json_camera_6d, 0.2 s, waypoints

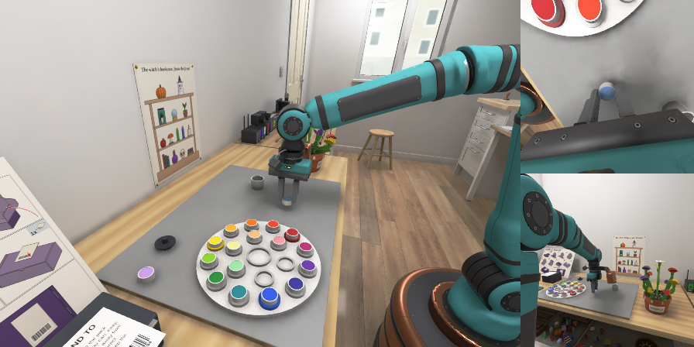R 81 71 716, -2 91 42, -93 -17 32, 28. Camera 417, 2 -91 -42
{"arm": {"position": [0.081, 0.071, 0.716], "rotation": [-0.362, 0.386, -0.848, -0.932, -0.168, 0.321], "gripper": 0.028}}

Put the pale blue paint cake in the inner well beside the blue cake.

{"arm": {"position": [0.071, 0.071, 0.671], "rotation": [-0.394, 0.381, -0.837, -0.919, -0.180, 0.351], "gripper": 0.000}}
